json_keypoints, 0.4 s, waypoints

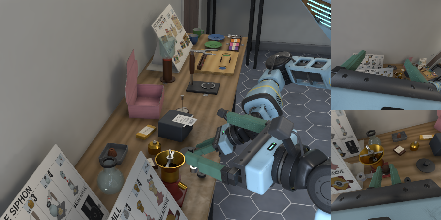R 488 -194 978, 83 -2 -55, -1 -100 2, 22. L 380 362 1401, 89 -46 -7, -44 -88 16, 110. Base. Camera 315 949 1792, 21 -84 -50, -97 -23 -2
{"right": {"points": [388.2, -192.1, 1043.5, 488.5, -173.0, 977.0, 488.2, -215.4, 978.0]}, "left": {"points": [273.5, 416.6, 1408.8, 350.9, 304.2, 1410.8, 408.7, 418.9, 1390.5]}, "base": [0.0, 0.0, 0.000]}

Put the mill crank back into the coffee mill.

{"right": {"points": [457.5, -215.0, 1114.5, 558.4, -209.4, 1048.8, 557.6, -230.5, 1049.2]}, "left": {"points": [273.7, 416.7, 1408.7, 351.1, 304.4, 1410.6, 408.9, 419.0, 1390.3]}, "base": [0.0, -0.1, 0.000]}
